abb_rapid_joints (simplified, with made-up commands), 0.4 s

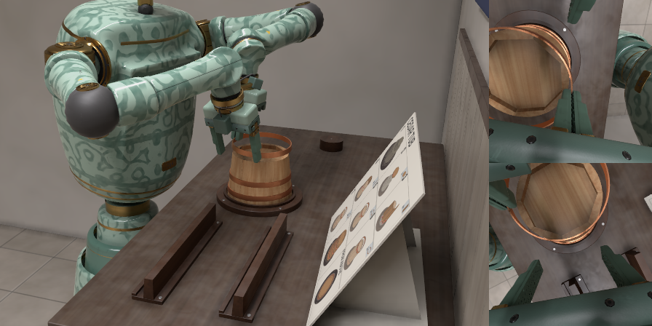R joints 98 41 -81 121 -114 95 141, 424 -86 149, 1 31 -95, 100 0 1, 85. L joints 115 16 -97 115 138 -98 36, 358 14 150, -11 1 -99, -99 -1 11, 2. Torso joints 261. Base. Camera 1056 -1100 586, -48 80 -36, 85 52 2
T_ROB_R: MoveAbsJ [97.7,41.3,-80.8,121.0,-114.5,95.2,140.8], v10, fine, tool0;
T_ROB_R: g_MoveTo 84.5;
T_ROB_L: MoveAbsJ [115.5,15.8,-96.9,114.7,137.9,-97.9,36.4], v10, fine, tool0;
T_ROB_L: g_MoveTo 1.6;
Set_torso [261.2];
Set_base [0.0,0.0,0.0];

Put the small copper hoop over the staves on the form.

T_ROB_L: MoveAbsJ [113.9,15.3,-96.9,111.5,140.0,-98.6,33.9], v40, fine, tool0;
T_ROB_L: g_MoveTo 0.0;
